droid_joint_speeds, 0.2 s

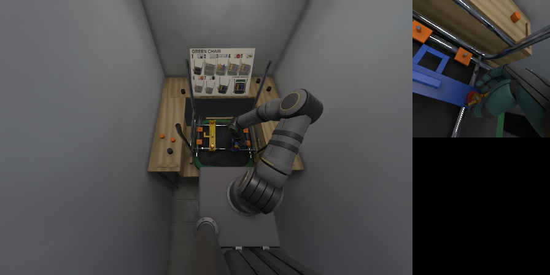R joints 33 57 35 119 105 -51 -8, 368 -35 127, 8 27 -96, -37 -88 -28, 33, tips 11 18 103, 20 66 105, 5 61 104. Torso joints 581. Base. Head 0 62. Camera 4 158 914, 47 0 -88, 0 -100 0

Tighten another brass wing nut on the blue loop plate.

[0.00, -0.06, -0.02, 0.09, -0.18, 0.07, -0.25, 0.55, 0.009, -0.013, 0.001, 0.000, 0.000, 0.000, 0.002, 0.009, 0.003, 0.000, 0.000, 0.000, 0.00, 0.00, 0.00]
